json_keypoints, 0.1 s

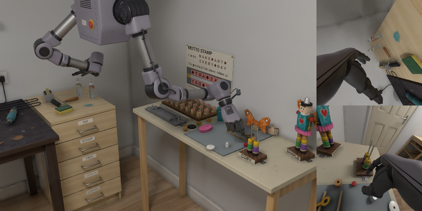R 408 -510 890, 28 -8 -96, -43 -90 -6, 21, tips 15 21 124, 23 72 125, 5 43 74, -11 40 66, -27 38 59. L 22 484 1012, -69 59 -42, -71 -66 24, 96, tips 15 12 123, 26 -105 124, 5 -106 125, -16 -106 122, -40 -102 103. Base. Camera -752 -1592 1643, 51 78 -37, 83 -56 -3
{"right": {"points": [374.1, -501.0, 1004.7, 417.1, -491.4, 891.2, 399.4, -528.7, 888.9], "thumb": [14.9, 21.2, 124.3], "index": [22.7, 71.5, 125.4], "middle": [5.0, 43.4, 74.1], "ring": [-11.3, 40.0, 65.8], "little": [-27.1, 37.8, 59.1]}, "left": {"points": [104.9, 413.1, 1063.0, -19.0, 445.9, 1026.4, 63.8, 522.2, 998.4], "thumb": [15.0, 12.0, 123.1], "index": [25.9, -105.4, 124.4], "middle": [5.0, -106.2, 125.3], "ring": [-16.1, -106.3, 121.7], "little": [-39.7, -102.0, 103.2]}, "base": [0.0, 0.0, 0.000]}

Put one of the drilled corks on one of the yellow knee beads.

{"right": {"points": [404.2, -502.3, 997.7, 444.1, -486.1, 883.7, 432.5, -525.6, 881.6], "thumb": [14.8, 21.3, 124.3], "index": [22.8, 70.9, 125.5], "middle": [5.0, 43.4, 73.8], "ring": [-11.4, 40.0, 65.7], "little": [-27.2, 37.6, 59.0]}, "left": {"points": [105.2, 412.8, 1062.7, -18.7, 445.5, 1026.0, 64.1, 521.8, 997.9]}, "base": [0.0, 0.1, 0.000]}
